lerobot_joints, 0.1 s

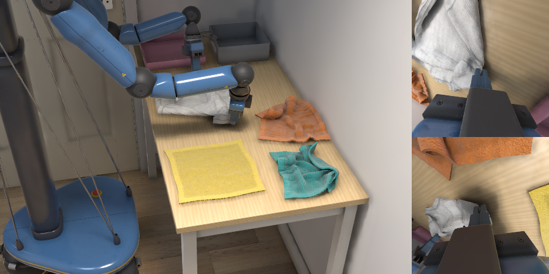R joints 3 30 67 20 -98 19, 611 -173 37, 0 33 -94, -34 -89 -31, 4. L joints 1 17 88 24 -103 -169, 537 136 42, 1 -40 -92, -12 91 -39, 3. Torso joints 659. Base. Camera 200 -1659 1093, 16 79 -60, 98 -21 0
{"right_j1.pos": 3.4, "right_j2.pos": 29.8, "right_j3.pos": 67.1, "right_j4.pos": 19.7, "right_j5.pos": -97.7, "right_j6.pos": 18.9, "right_grip.pos": 4, "left_j1.pos": 1.1, "left_j2.pos": 16.5, "left_j3.pos": 87.5, "left_j4.pos": 24.0, "left_j5.pos": -103.0, "left_j6.pos": -168.5, "left_grip.pos": 4, "t1.pos": 658.9, "forward.pos": 0.0, "left.pos": 0.0, "turn_left.pos": 0.0}

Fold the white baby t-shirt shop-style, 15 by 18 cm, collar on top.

{"right_j1.pos": 3.6, "right_j2.pos": 29.7, "right_j3.pos": 66.9, "right_j4.pos": 20.0, "right_j5.pos": -97.5, "right_j6.pos": 18.6, "right_grip.pos": 6, "left_j1.pos": 2.1, "left_j2.pos": 16.6, "left_j3.pos": 86.1, "left_j4.pos": 25.5, "left_j5.pos": -102.3, "left_j6.pos": -171.1, "left_grip.pos": 5, "t1.pos": 658.9, "forward.pos": -0.1, "left.pos": 0.0, "turn_left.pos": 0.0}
